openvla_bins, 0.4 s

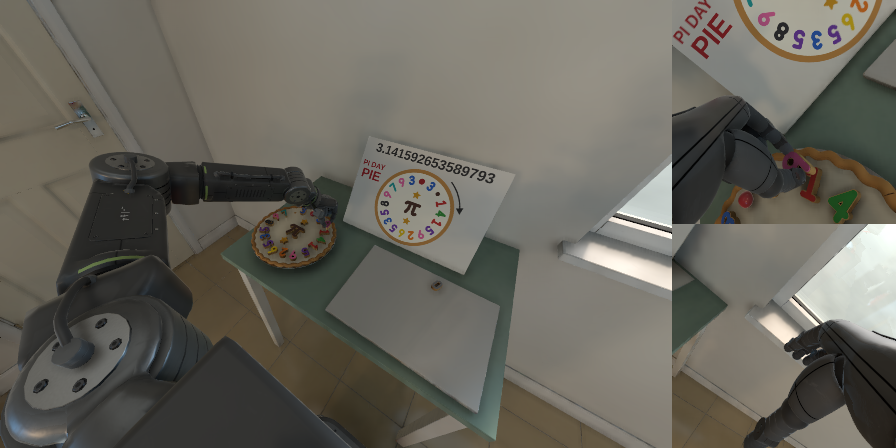R 528 101 268, 0 72 69, 57 -57 60, 81, tips 13 -10 103, 18 89 104, 3 90 105, -11 90 102, -24 88 86. L -24 -7 729, 0 72 69, -70 49 -52, 8, tips 13 -24 105, 13 -53 106, 5 -37 57, -8 -35 51, -18 -34 46. Base. Camera 587, 0 -72 -69

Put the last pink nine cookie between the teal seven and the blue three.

128 128 128 128 128 128 255 128 128 128 128 128 128 128 128 128 128 128 128 128 128 128 67 93 166 128 127 126 0 128 128 128 128 128 128 128 128 128 128 128 128 127 128 127 128 128 128
